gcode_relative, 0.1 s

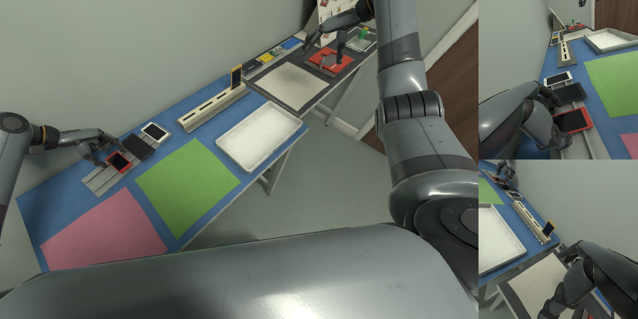R 689 -369 194, 1 1 -100, 55 83 2, 96, tips 17 -13 122, 29 106 123, 6 107 125, -18 107 121. L 478 370 40, -22 -26 -94, -82 57 3, 34, tips 17 -12 124, 27 -81 125, 6 -44 75, -13 -41 66. Base. Camera 116 -9 542, 50 -7 -86, -13 -99 0

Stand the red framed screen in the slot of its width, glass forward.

T2 G91 G1 X0.0 Y0.1 Z-4.2 A0.0 B0.0 C0.0 S34.0
